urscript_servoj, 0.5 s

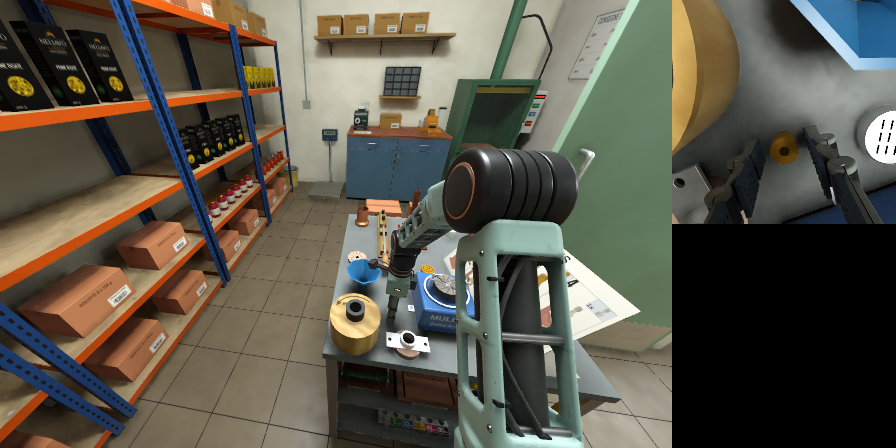R joints -7 35 3 107 -3 38 -75, 497 76 826, -1 0 -100, 100 -7 -1, 43. Torso joints 310. Base. Head 12 33. Camera 7 154 1467, 82 18 -55, 22 -98 0
servoj([-0.1200, 0.6069, 0.0509, 1.8762, -0.0466, 0.6662, -1.3053])
rq_move(176)
set_torso([0.310])
set_base([0.000, 0.000, 0.0000])
set_head([0.2170, 0.5795])

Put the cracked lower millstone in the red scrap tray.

servoj([-0.0386, 0.4554, 0.0758, 1.8032, -0.0443, 0.8915, -1.4161])
rq_move(86)
set_base([0.000, 0.000, -0.0001])
